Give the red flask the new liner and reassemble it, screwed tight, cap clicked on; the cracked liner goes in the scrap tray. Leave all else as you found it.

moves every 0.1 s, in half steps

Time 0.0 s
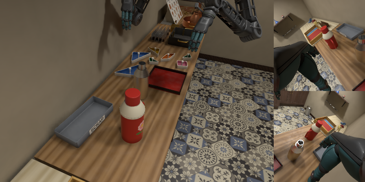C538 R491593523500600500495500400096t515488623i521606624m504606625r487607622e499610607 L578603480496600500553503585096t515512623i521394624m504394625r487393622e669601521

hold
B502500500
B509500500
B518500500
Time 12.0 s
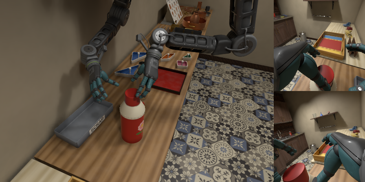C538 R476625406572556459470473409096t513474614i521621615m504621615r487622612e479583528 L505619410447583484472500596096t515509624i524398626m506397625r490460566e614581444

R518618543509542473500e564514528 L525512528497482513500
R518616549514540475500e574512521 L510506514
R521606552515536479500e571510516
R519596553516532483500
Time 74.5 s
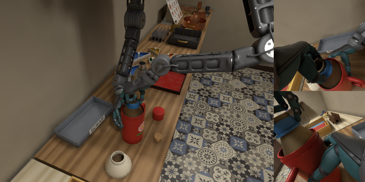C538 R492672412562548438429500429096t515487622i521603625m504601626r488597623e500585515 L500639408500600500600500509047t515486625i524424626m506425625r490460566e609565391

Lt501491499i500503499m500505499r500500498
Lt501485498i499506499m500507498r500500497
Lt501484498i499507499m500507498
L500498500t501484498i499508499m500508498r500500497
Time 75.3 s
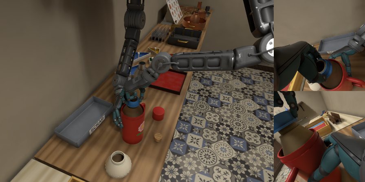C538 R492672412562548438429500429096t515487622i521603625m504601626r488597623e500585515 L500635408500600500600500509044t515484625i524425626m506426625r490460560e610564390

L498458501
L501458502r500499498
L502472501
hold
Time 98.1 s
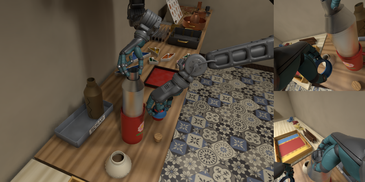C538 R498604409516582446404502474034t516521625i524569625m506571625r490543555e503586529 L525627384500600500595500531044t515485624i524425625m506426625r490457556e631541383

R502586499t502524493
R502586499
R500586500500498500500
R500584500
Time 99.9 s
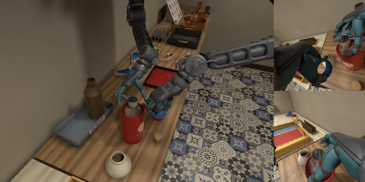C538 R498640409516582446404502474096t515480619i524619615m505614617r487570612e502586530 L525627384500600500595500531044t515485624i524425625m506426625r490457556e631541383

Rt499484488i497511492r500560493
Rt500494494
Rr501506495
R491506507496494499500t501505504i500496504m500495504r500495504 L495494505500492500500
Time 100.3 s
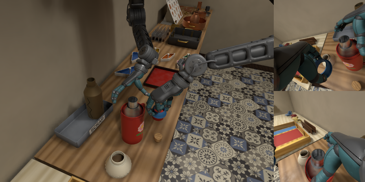C538 R498640409516582446404502474096t515464607i521629607m504630608r487630605e502586530 L525627384500600500595500531044t515485624i524425625m506426625r490457556e631541383

R477518521487486497500t500505505r500495504 L485484514500478500500
R460534536479476493500i500496504m500495504r500496504 L469478531500460500500
R450548545472468489500t500502502i500495504m500496504r500496503 L456480543500440500500
R446556546469464486500t500502502i500495504m500496504r500497503 L446486550500426500500
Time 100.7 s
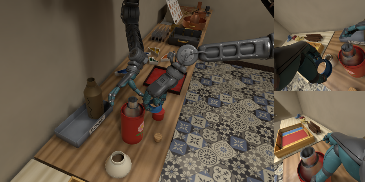C538 R491646414529573438409501459096t515470612i521624612m504624613r487624610e491585540 L520624389501600500583499555044t515485624i524425625m506426625r490457556e628552389

R446562544469462484500 L440492554498420501500
R455566533470462483500t500502501i500497501m500499500 L440498554498420501500e400616596
R471572523476464482500i501500500m499500500 L443502555498420501500e384598599
R499568502481470484500t500502501i500498501m500498500 L446504552499424498500e381576595
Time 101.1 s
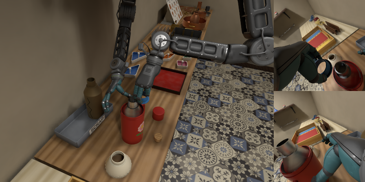C538 R482659422553555436423500436096t515472614i521620615m504622615r487622612e490584542 L508623400500600500539500592044t515485624i524425625m506426625r490457556e609576408

R519556478487482489500t500509504i500494503m500496501 L449508547500430500500e388554589
R541546460494492493500t500501500i499500500m500499500 L462518535498446501500e415532567
R547540454t500498499i500503499m500502500 L479530522498468499500
R545534459 L490526509499486498500
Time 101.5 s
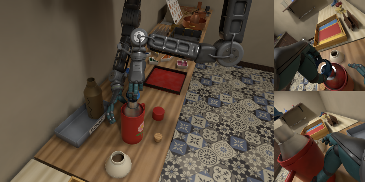C538 R488669416561548437428500430096t515475615i521619616m504620616r487622612e496586523 L501627408500600500500500600044t515485624i524425625m506426625r490457556e591584423

R535524468 L496514501
R521514480501498502500e499494461
Re491496484
R499502498
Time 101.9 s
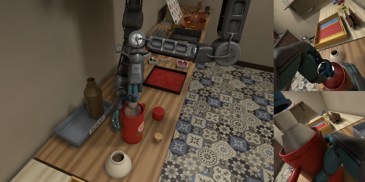C538 R493672411561548438429500430096t515473614i521621615m504621616r487622612e498584514 L500629408501600500499500600044t515485624i524425625m506426625r490457556e590584424

hold
hold
L501500498
L503502495
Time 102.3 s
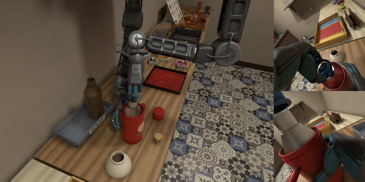C538 R493673411561549438429500430096t515473614i521621615m504621616r487622612e498584514 L500629408501600500499500600044t515485624i524425625m506426625r490457556e590584424

L504504493499500498500
L504506493
L503508495
L502510499
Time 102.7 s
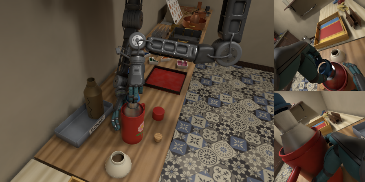C538 R493673411561549438429500430096t515473614i521621615m504621616r487622612e498584514 L501630407502600500499501600044t515485624i524425625m506426625r490457556e591584423

L500512500
L500512500
L500510500
L500510500
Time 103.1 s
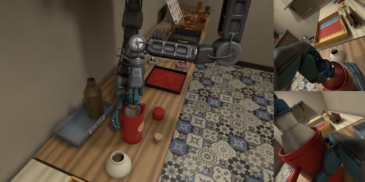C538 R493673411561549438429500430096t515473614i521621615m504621616r487622612e498584514 L501632407502600499499501600044t515485624i524426625m506426625r490457556e591584424

L500510500
R500500500 L501510502
L501510502
L501512502
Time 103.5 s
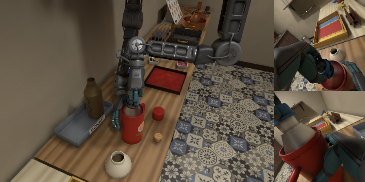C538 R493673411561549438429500430096t515473614i521621615m504621616r487622612e498584514 L501634407502600499499501600044t515485624i524426625m506426625r490457556e591584424

L501512502
L501510502i499507499
L501510502
L501512502
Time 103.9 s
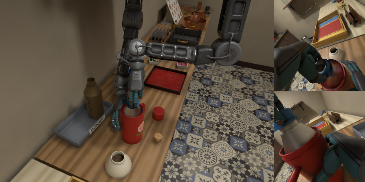C538 R493673411561549438429500430096t515473614i521621615m504621616r487622612e498584514 L501637407502600499499501600044t515485624i523425625m506426625r490457556e591584425

L501512502
L501510502
L500510500
L500510500
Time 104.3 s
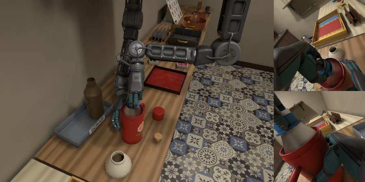C538 R493673411561549438429500430096t515473614i521621615m504621616r487622612e498584514 L501639408502600499499501600044t515485624i523425625m506426625r490457556e590584425

hold
L502500501
hold
hold
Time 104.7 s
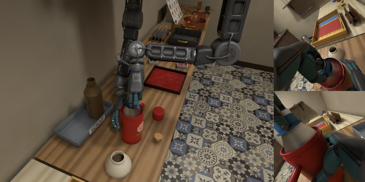C538 R493673411561549438429500430096t515473614i521621615m504621616r487622612e497584514 L501639408502600499499501600044t516485624i523425625m506426625r490457556e590584425

hold
hold
hold
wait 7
L502502499500496500500t500489499i500505500m500505499
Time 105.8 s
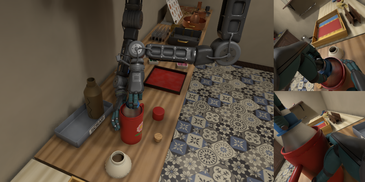C538 R493673411561549438429500430096t515473614i521621615m504621616r487622612e498584514 L501639408502600499499501600044t516485624i523425625m506426625r490457556e590584425

L502502499500494500500t500497500i500502500m500502500
Lt500501500i500499500m500499500
Lt500503500i500497500m500497500
L500502500500498500500t500505500i500494500m500493500
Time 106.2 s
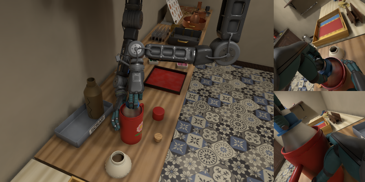C538 R493673411561549438429500430096t515473614i521621615m504621616r487622612e497584514 L501639408502600499496501600048t516487625i524423626m506425625r490457556e590584426

L500496500t500517499i499481499m500479499r500502505
L498474501t499513500m500481500r500503506
L497452497500502500500i500489500m500488500r500502508
L490446480500510500500m500498500
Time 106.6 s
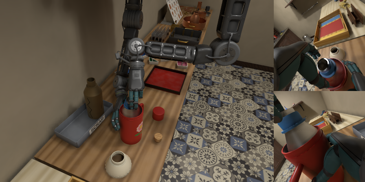C538 R493673411561549438429500430096t515473614i521621615m504621616r487622612e498584514 L501634408501600500496501600081t515501624i523405625m506405625r490460562e590584426

L483452455500520500500i501501500r500500504
L475470424500532500500i500501500
L466490401500544500500e507476421
L462516392500548500500e509472419
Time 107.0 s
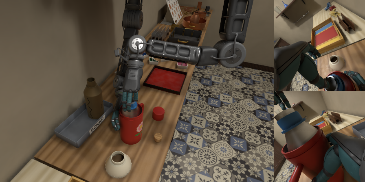C538 R493673411561549438429500430096t515473614i521621615m504621616r487622612e498584514 L496628394502600499518500598080t515501625i524406625m506406625r490460566e591581414

L464540394501546502500e504472431
L468566407501542502500e498476447
L474586420501536502500
L478602437501528502500
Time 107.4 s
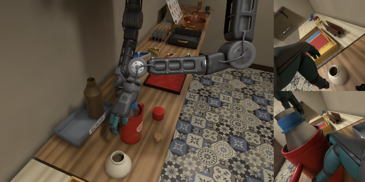C538 R493673411561549438429500430096t515473614i521621615m504621616r487622612e498584514 L489640374501600499547500588080t515501625i524406625m506406625r490460566e589576403

L483610453501520502500
L490610472501514502500
L493602483501508502500
L498582494
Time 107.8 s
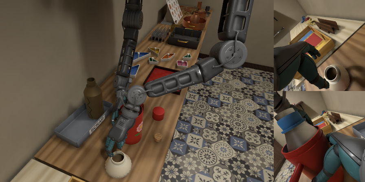C538 R493673411561549438429500430096t515473614i521621615m504621616r487622612e498584514 L486662366500600500556500583080t515501625i523406625m506406625r490460566e581577403

L498560499
L500532500
L500512500
hold
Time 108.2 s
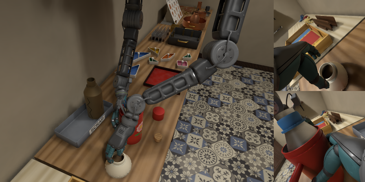C538 R493673411561549438429500430096t515473614i521621615m504621616r487622612e498584514 L486670366500600500557500582080t515501625i523406625m506406625r490460566e577577406

hold
L499524498t500496500i500505500m500505500
L499546496
L498552499t500496500i500505500m500505500
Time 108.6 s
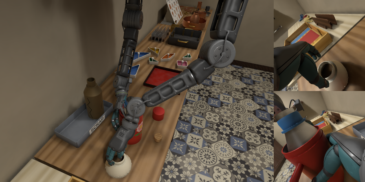C538 R493673411561549438429500430096t515473614i521621615m504621616r487622612e498584514 L486675366500600500557500582074t515498625i523410625m506409625r490460566e573577407

L500544500t500496500i500505500m500505500
L500526500i500505500m500505500
L500510500t500496500i500505500m500505500
Lt500496500i500505500m500505500
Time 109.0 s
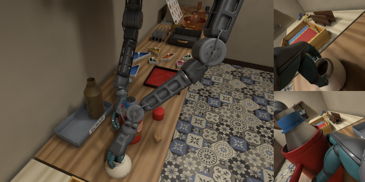C538 R493673411561549438429500430096t515473614i521621615m504621616r487622612e498584514 L486681366500600500557500582064t515494625i523415625m506415625r490460566e567577409

Li500505500m500505500
Lt500496500i500505500m500505500
Lt500496500i500505500m500505500
Lt500501500i500499500m501505500
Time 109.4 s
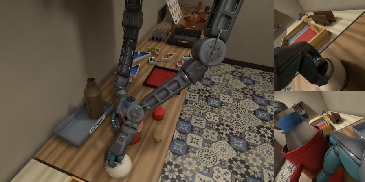C538 R493673411561549438429500430096t515473614i521621615m504621616r487622612e498584514 L486681366500600500557500582056t515491625i524421626m506421625r490460566e567577409

Lt500496500i500502500m500501500
Lt501486499i500506499m500504499r500500498
Lt501476497i499511498m500508497r500500497
Lt502476496i499511498m500510497
L500498500t502475496i499513498m500512497r500500497
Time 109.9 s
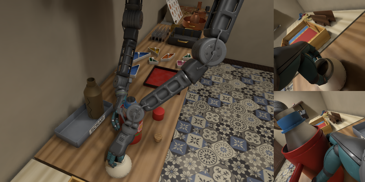C538 R493673411561549438429500430096t515473614i521621615m504621616r487622612e498584514 L486681366500600500557500582053t515489624i524421625m506422625r490460563e567577409

L500490500r500500497
L500480500e521498486
L500472500r500500497
L500468500
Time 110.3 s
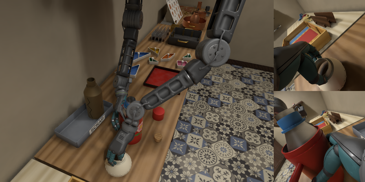C538 R493673411561549438429500430096t515473614i521621615m504621616r487622612e497584514 L486678366500600500557500582053t515489624i524421625m506422625r490460560e571577407

L501480502
Lr500499498
hold
hold
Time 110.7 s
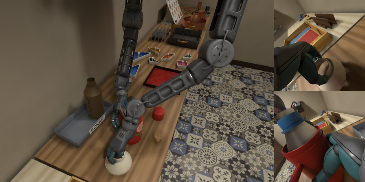C538 R493673411561549438429500430096t515473614i521621615m504621616r487622612e497584514 L486675366500600500557500582053t515489624i524421625m506422625r490459557e573577406

L500470500r500499499
L501440502
L503410503
L505392511
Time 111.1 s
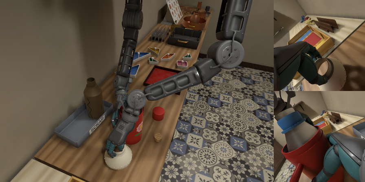C538 R493673411561549438429500430096t515473614i521621615m504621616r487622612e497584514 L486664366500600500556500583053t515489624i524421625m506422625r490458556e580577404

L505378517e557486472
L509378525e550484472
L509378533
L514382544
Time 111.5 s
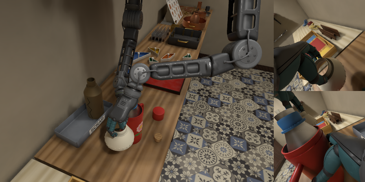C538 R493673411561549438429500430096t515473614i521621615m504621616r487622612e497584514 L488638371500600499557501582053t515489624i524421625m506422625r490458556e591574398

L517388555
L523396566
L527412584500502500500e524498504
L531428595e522502511
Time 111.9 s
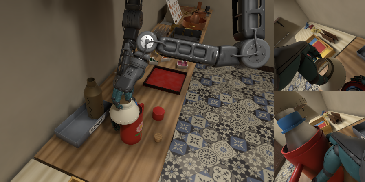C538 R493673411561549438429500430096t515473614i521621615m504621616r487622612e497584514 L493615387499600499557501582053t515489624i524421625m506422625r490458556e598573398

L535458602e519510524
L532484601e517514533
L527514584e515514533
L518538557e514510527
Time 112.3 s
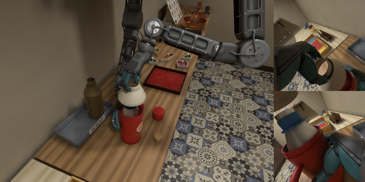C538 R493673411561549438429500430096t515473614i521621615m504621616r487622612e497584514 L500613405499600499557501582053t515489624i524421625m506422625r490458556e602575404

L510566528e512508520
L503580510e506506515
L501572502e503504512
L499554498500500500500
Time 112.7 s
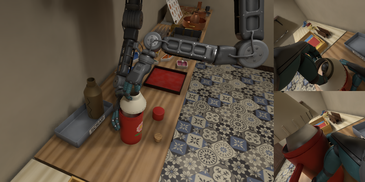C538 R493673411561549438429500430096t515473614i521621615m504621616r487622612e498584514 L501628408500600499557501582053t515489624i524421625m506422625r490458556e604577407

L500530500
hold
L500500500
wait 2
L498500499
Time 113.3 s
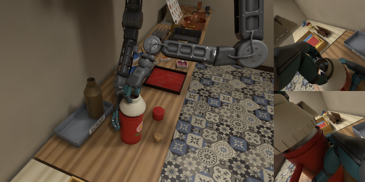C538 R493673411561549438429500430096t515473614i521621615m504621616r487622612e498584514 L501630408500600499557501582053t515489624i524421625m506422625r490458556e604577408

L491502498498500499500
L487502497497500497500
L489502499497500497500
L495504497
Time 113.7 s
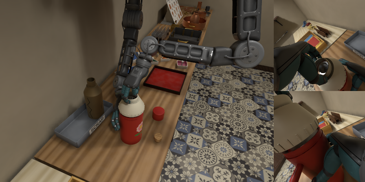C538 R493673411561549438429500430096t515473614i521621615m504621616r487622612e498584514 L499631407502600497557501582053t515489624i524421625m506422625r490458556e601578409

L500510500
L500512500
L500510500
L500508500
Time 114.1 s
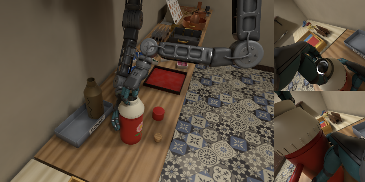C538 R493673411561549438429500430096t515473614i521621615m504621616r487622612e498584514 L499633407502600497557501582053t515489624i524421625m506422625r490458556e601578409

L500510500
L500512500
L500510500t503476496i498514498m500513497r500499499
L500498500
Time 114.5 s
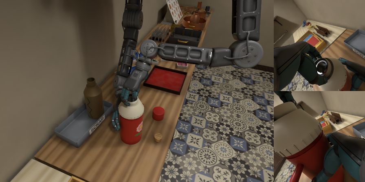C538 R493673411561549438429500430096t515473614i521621615m504621616r487622612e497584514 L498634407501600497557501582053t515490624i524422625m506422625r490457556e601578409

hold
hold
hold
hold
hold
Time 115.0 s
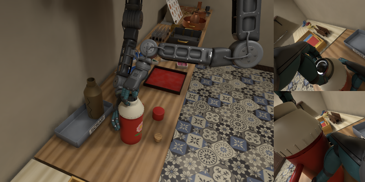C538 R493673411561549438429500430096t515473614i521621615m504621616r487622612e497584514 L499634407502600497557501582053t516490624i524422625m506423625r490457555e601578409

L500502500500512500500t501477497i498512499m500510498
L500502500500524500500t501479498i499511499m500509498
L502502501500534500500t500481498i499510499
L501502502500540500500t500482498m500508498
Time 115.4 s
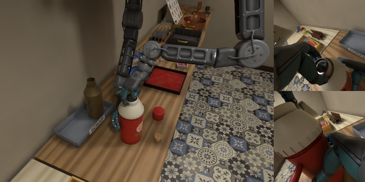C538 R493673411561549438429500430096t515473614i521621615m504621616r487622612e498584514 L499634407501600497571501570053t516490624i524421625m506422625r490457555e604576406

L501502502500548500500t500483498i499509499
L500502500500552500500t500484498
L502504499500556500500t500484499
L502502499500560500500t500485499m500507499e508454438
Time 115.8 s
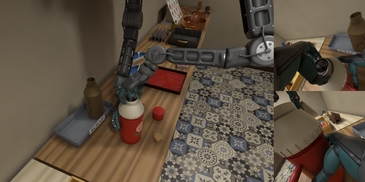C538 R493673411561549438429500430096t515473614i521621615m504621616r487622612e498584514 L498634407500600497592502538053t516490624i524421625m506422625r490457555e607569396

L502502499499560498500i499508499
L501504498499560498500
L501504498500558500500t499485499
L501502498500552500500
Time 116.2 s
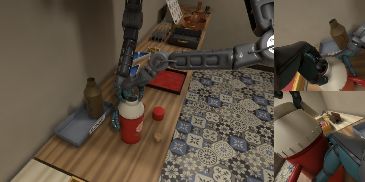C538 R493673411561549438429500430096t515473614i521621615m504621616r487622612e498584514 L498634408498600497600501496053t517490624i524421625m506422625r490457555e606560384

L501502498500534500500
hold
hold
hold
R491500498t500503502i500494504m500495504r500494504 L499502498500496500500t498489500i499506500m500505499
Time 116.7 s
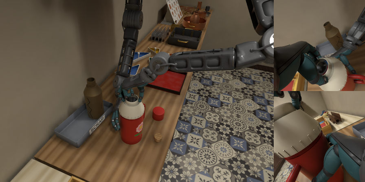C538 R493673411561549438429500430096t515473614i521621615m504621616r487622612e498584514 L498634408498600497599501486053t516490624i524421625m506422625r490457555e605556380

R485500498t500505503 L499502498500494500500t499496500i500502500m500502500
R485500498i500493504m500494504r500494504 L499502498500494500500t500501500i500499500m500499500
Rt500503502i500494504m500494504r500495503 Lt501503500i500497500m500497500
Ri500495503m500494503r500495503 Lt501505500i500495500m500495500
